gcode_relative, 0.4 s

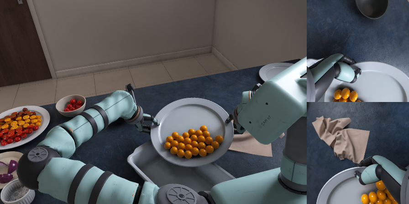R 420 -46 138, 87 27 -40, -30 -36 -88, 0, tips 15 47 97, 21 57 107, 3 61 109. L 497 164 117, 10 -93 -35, -17 -36 92, 1, tips 16 -48 97, 18 -59 107, 4 -63 111. Camera -182 320 712, 79 -16 -58, -24 -97 -6

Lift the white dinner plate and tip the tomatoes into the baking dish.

T1 G91 G1 X-5.5 Y5.9 Z15.0 A-4.4 B-4.4 C0.3 S0.0
T2 G91 G1 X-3.5 Y3.4 Z5.5 A-4.6 B-5.0 C0.2 S0.0
